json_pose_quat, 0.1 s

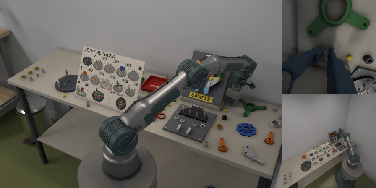R 752 -141 876, -3 17 -98, -98 -20 0, 14. Base. Camera -535 -681 1911, 59 56 -59, 66 -75 -5
{"arm": {"position": [0.752, -0.141, 0.876], "rotation": [0.057, -0.771, 0.630, 0.069], "gripper": 0.014}, "base": [0.000, 0.000, 0.000]}

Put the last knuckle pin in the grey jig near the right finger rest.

{"arm": {"rotation": [0.057, -0.771, 0.630, 0.068], "gripper": 0.002}}
